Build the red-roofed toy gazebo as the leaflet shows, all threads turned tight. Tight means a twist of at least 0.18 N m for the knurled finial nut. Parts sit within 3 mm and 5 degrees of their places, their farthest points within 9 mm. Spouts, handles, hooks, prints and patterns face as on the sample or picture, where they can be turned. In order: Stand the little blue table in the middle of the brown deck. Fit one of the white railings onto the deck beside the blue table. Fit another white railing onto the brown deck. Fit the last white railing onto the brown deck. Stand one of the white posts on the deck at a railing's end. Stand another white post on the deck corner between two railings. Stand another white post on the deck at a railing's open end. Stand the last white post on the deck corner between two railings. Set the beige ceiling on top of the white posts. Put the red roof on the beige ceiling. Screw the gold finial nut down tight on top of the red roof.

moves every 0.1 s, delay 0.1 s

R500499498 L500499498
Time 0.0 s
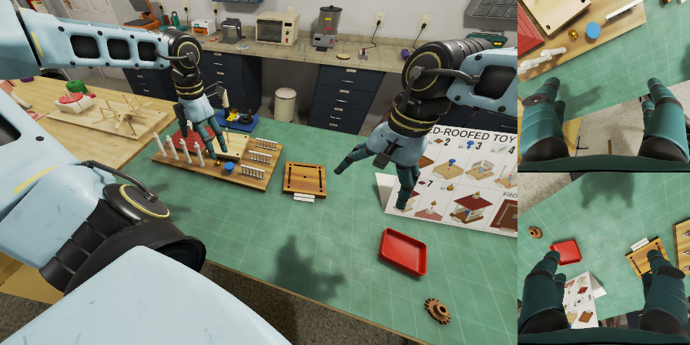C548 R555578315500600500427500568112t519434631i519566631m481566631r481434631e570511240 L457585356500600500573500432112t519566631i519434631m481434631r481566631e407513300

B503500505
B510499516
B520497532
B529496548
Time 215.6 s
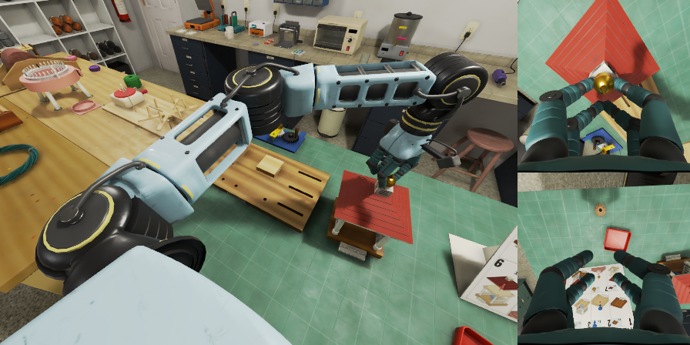C548 R619565225500600500416500555026t519478631i519521631m481522631r481479631e600537155 L570586327500600500406500465020t519518631i519482630m481494630r481505630e494540327

L498499500500505500500t500503500i500497500m500497500r500503500
Lt500506500i500496500m500495500r500505500
Lt500511500i500490500m500483500r500518500
Lt500506500i500490500
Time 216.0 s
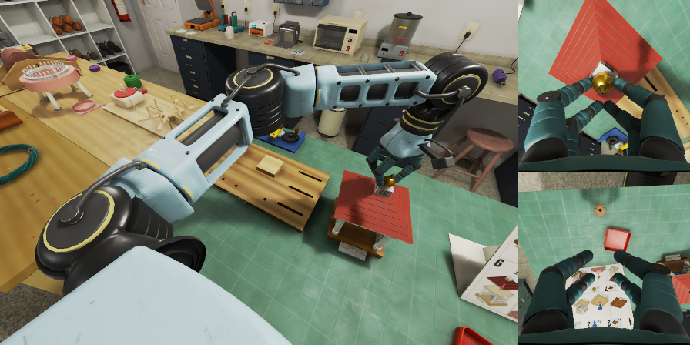C548 R619565225500600500416500555026t519478631i519521631m481522631r481479631e600537156 L571586328500600500403500477027t519521631i519478631m481491630r481508631e494540327

Lt500501500i500496500
Li500502500m500493500r500507500
hold
hold
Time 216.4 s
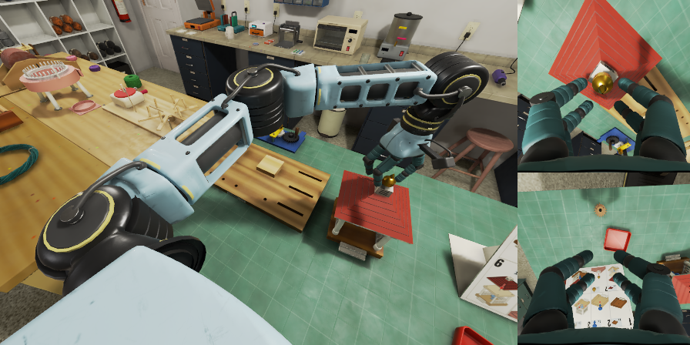C548 R619565225500600500416500555026t519478631i519521631m481522631r481479631e600537156 L571586328500600500403500477037t519526631i519472631m481475631r481524631e494540327

L496500499500487500500
L494500498500471500500
L492499496500452500500
L491499493500439500500e494495503
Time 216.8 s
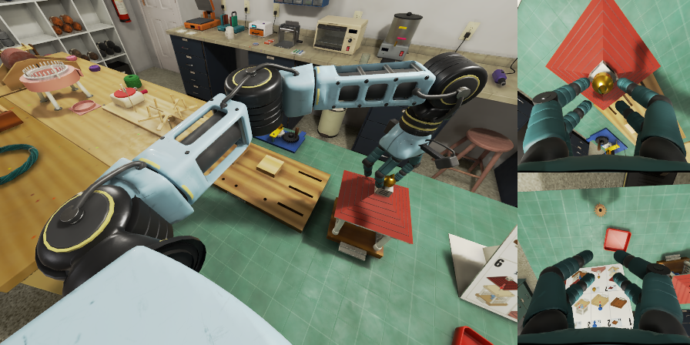C548 R619565225500600500416500555026t519478631i519521631m481522631r481479631e600537156 L570586327500600500409500458035t519525631i519474631m481474631r481525631e494540327

L491499491500431500500
L493499490500428500500
L495499489500427500500
L498499489500426500500
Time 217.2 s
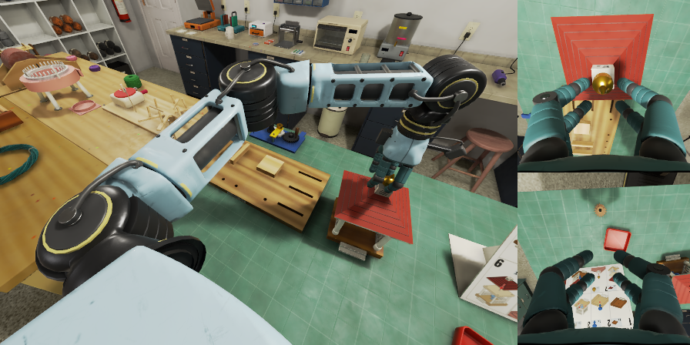C548 R619565225500600500416500555026t519478631i519521631m481522631r481479631e600537156 L568586324500600500467500406035t519525631i519474631m481474631r481525631e491538329

L500499488500426500500
L502499489500426500500
L504499490500427500500
L506499492500427500500e508494493
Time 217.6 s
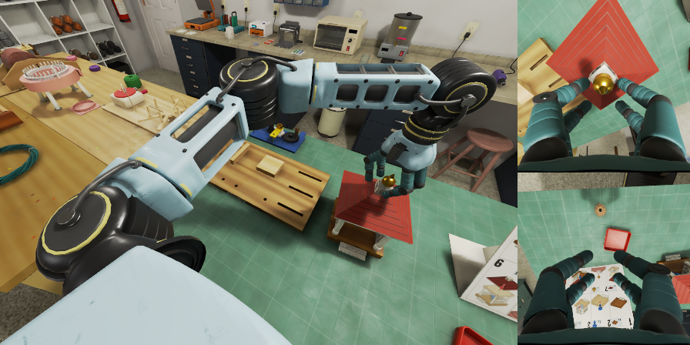C548 R619565225500600500416500555026t519478631i519521631m481522631r481479631e600537156 L568586321500600500552500414035t519525631i519474631m481474631r481525631e492537328

L508499494500427500500e510493491
L509499496500426500500
L510500498500426500500
L510499501500426500500
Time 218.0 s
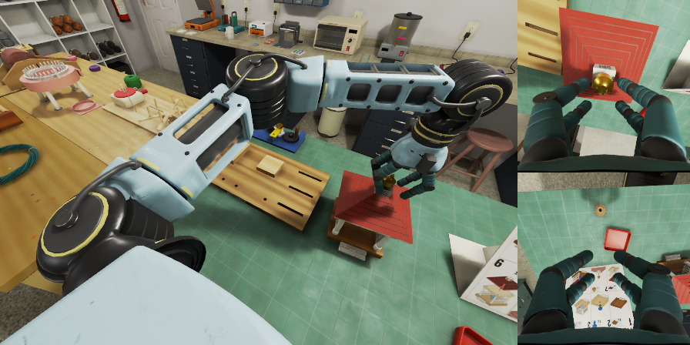C548 R619565225500600500416500555026t519478631i519521631m481522631r481479631e600537156 L572586319500600500599500484035t519525631i519474631m481474631r481525631e495535325

L509499504501427500500
L508499505501427500500
L506499507501427500500
L505499509500427499500
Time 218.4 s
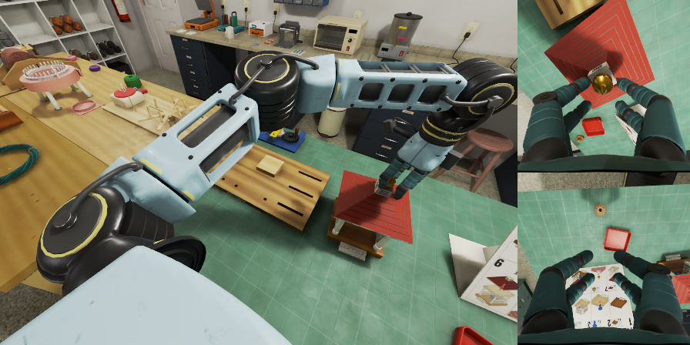C548 R619565225500600500416500555026t519478631i519521631m481522631r481479631e600537156 L575586320499600500575501566035t519525631i519474631m481474631r481525631e498534322

L502499511500427499500
L500499511500426500500
L497499511500426500500
L495499510500427500500
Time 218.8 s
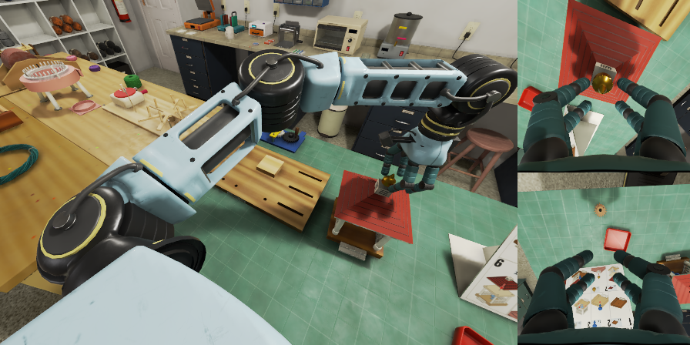C548 R619565225500600500416500555026t519478631i519521631m481522631r481479631e600537156 L577586323500600500498500600035t519525631i519474631m481474631r481525631e500533321

L493499510500427500500
L491499509500429500500t500495500i500505500m500505500r500494500e495493502
L491499507500437500500t500489500i500511500m500511500r500489500e495493502
L492499504500450500500t500492500i500509500m500508500r500492500e495493501
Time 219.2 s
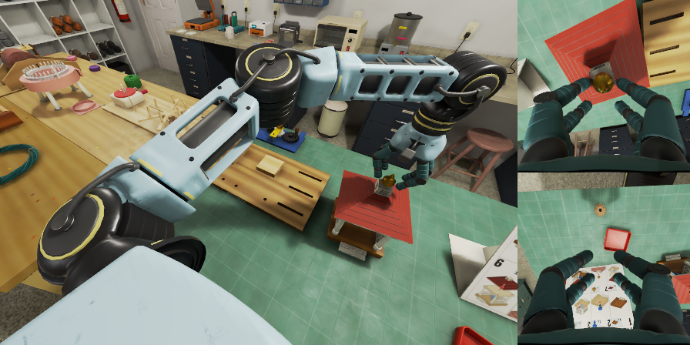C548 R619565225500600500416500555026t519478631i519521631m481522631r481479631e600537156 L575586327500600500423500564030t519523631i519476631m481476631r481523631e498532322

L494499502500469500500t500497500i500506499m500506499r500494499
L496500500500485500500t500494497i500512495m500510496r500489495
Lt500488495i500520492m500517493r500483492
L498499500t500488495i500520492m500516493r500484493
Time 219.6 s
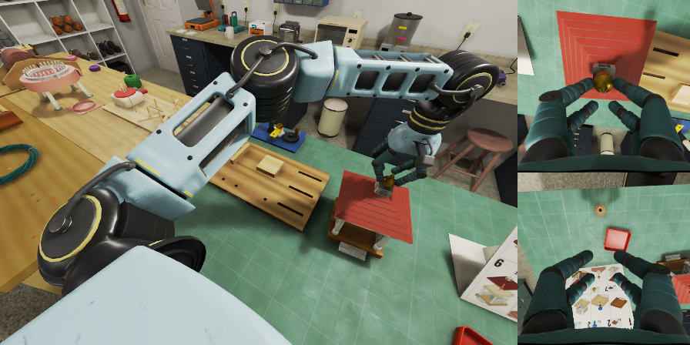C548 R619565225500600500416500555026t519478631i519521631m481522631r481479631e600537156 L574586328500600500405500533021t519518631i519481631m481487629r481512629e497530322

Lt500486495i500521492m500512495r500488495
Lr500492497
hold
hold
L498498499
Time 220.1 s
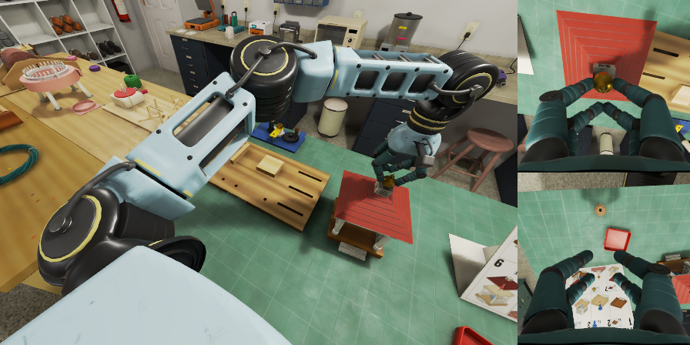C548 R619565225500600500416500555026t519478631i519521631m481522631r481479631e600537156 L574586328500600500405500532020t519517630i519481631m481493627r481505626e496530322

hold
hold
hold
hold
L500499499500512500500
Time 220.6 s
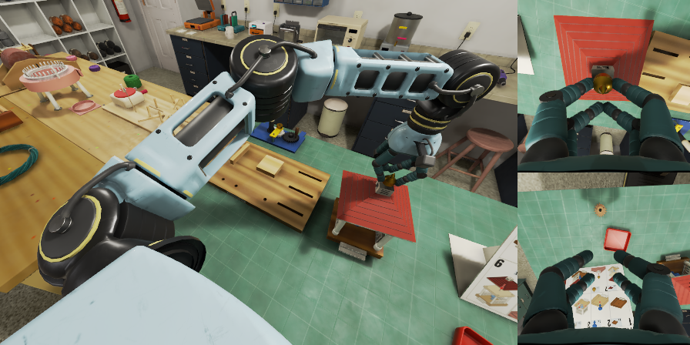C548 R619565225500600500416500555026t519478631i519521631m481522631r481479631e600537155 L573585327500600500405500533019t519517630i519481631m481493627r481505626e496529322

L502499498500526500500
L504499496500544500500
L505499494500557500500
L505499492500565500500
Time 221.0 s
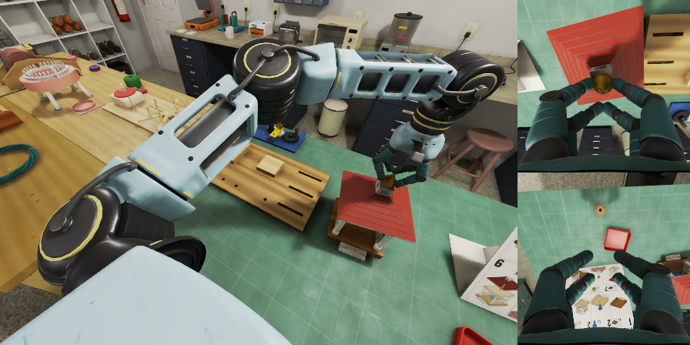C548 R619565225500600500416500555026t519478631i519521631m481522631r481479631e600537155 L575585327500600500422500562019t519517630i519481631m481493627r481505626e498530322

L504499490500568500500
L502499489500568500500
L499499489500568500500
L497499489500568500500
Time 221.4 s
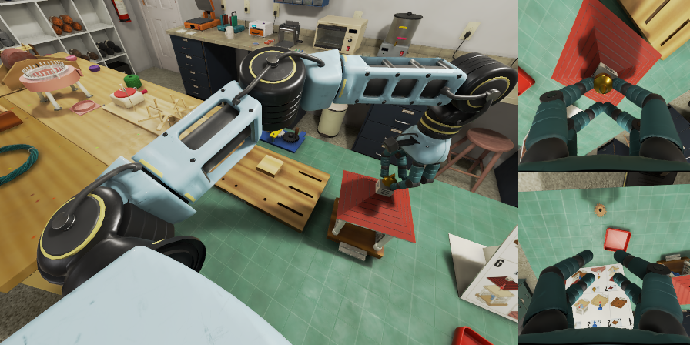C548 R619565225500600500416500555026t519478631i519521631m481522631r481479631e600537155 L577586324500600500490500599019t519517630i519481631m481493627r481505626e500532321

L495499489500568500500
L493499490500568500500
L491499491500568500500
L490499493500569500500
